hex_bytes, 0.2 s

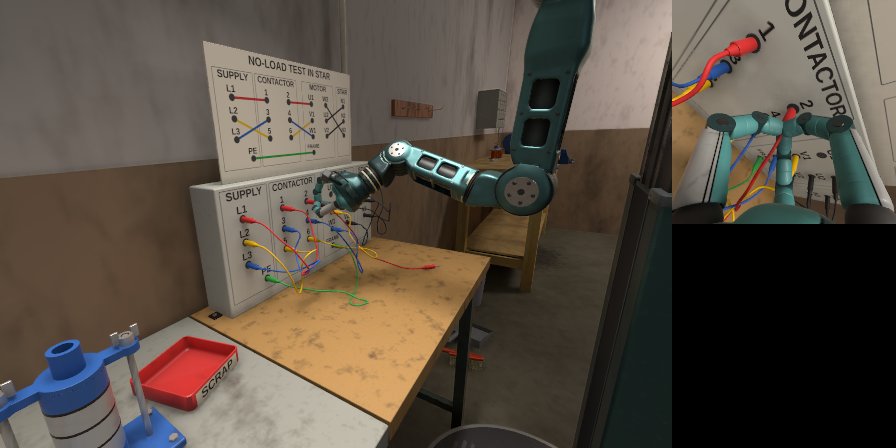R -58 169 805, -77 35 54, 36 -46 81, 0, tips 0 -9 137, 4 2 136, -8 5 137. Base. Camera 381, -1 27 96, 100 4 0

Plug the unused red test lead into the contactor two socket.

821815846800800800FFF8008867BD7987C37898A17A978E800800800
